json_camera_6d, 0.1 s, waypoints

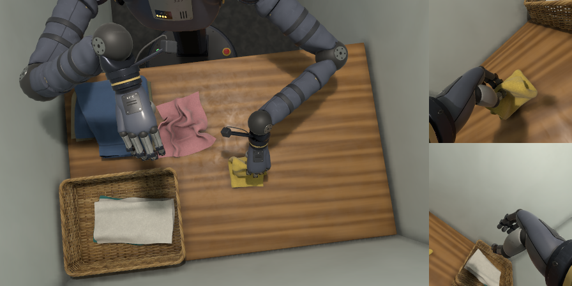R -127 -3 690, 13 56 82, 24 78 -57, 40, tips 15 19 124, 21 74 126, 4 74 126, -12 75 122, -27 76 109. L 125 75 1088, 0 16 99, -5 -99 16, 2, tips 19 -45 122, 23 -64 127, 4 -60 126, -12 -53 122, -28 -54 109. Base. Camera 1169, 0 -10 -100
{"right": {"position": [-0.127, -0.003, 0.690], "rotation": [0.961, -0.274, 0.028, 0.240, 0.783, -0.573], "gripper": 0.040, "thumb": [0.015, 0.019, 0.124], "index": [0.021, 0.074, 0.126], "middle": [0.004, 0.074, 0.126], "ring": [-0.012, 0.075, 0.122], "little": [-0.027, 0.076, 0.109]}, "left": {"position": [0.125, 0.075, 1.088], "rotation": [-0.999, 0.047, -0.004, -0.047, -0.986, 0.157], "gripper": 0.002, "thumb": [0.019, -0.045, 0.122], "index": [0.023, -0.064, 0.127], "middle": [0.004, -0.060, 0.126], "ring": [-0.012, -0.053, 0.122], "little": [-0.028, -0.054, 0.109]}, "base": [0.000, 0.000, 0.000]}

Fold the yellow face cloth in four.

{"right": {"position": [-0.127, -0.002, 0.690], "rotation": [0.961, -0.274, 0.028, 0.240, 0.784, -0.573], "gripper": 0.041, "thumb": [0.015, 0.019, 0.125], "index": [0.021, 0.074, 0.126], "middle": [0.004, 0.075, 0.126], "ring": [-0.012, 0.075, 0.122], "little": [-0.027, 0.076, 0.109]}, "left": {"position": [0.125, 0.101, 1.095], "rotation": [-1.000, 0.018, -0.001, -0.018, -0.981, 0.196], "gripper": 0.000, "thumb": [0.022, -0.079, 0.100], "index": [0.019, -0.034, 0.113], "middle": [0.004, -0.047, 0.119], "ring": [-0.012, -0.052, 0.121], "little": [-0.028, -0.055, 0.109]}, "base": [0.000, 0.000, 0.000]}
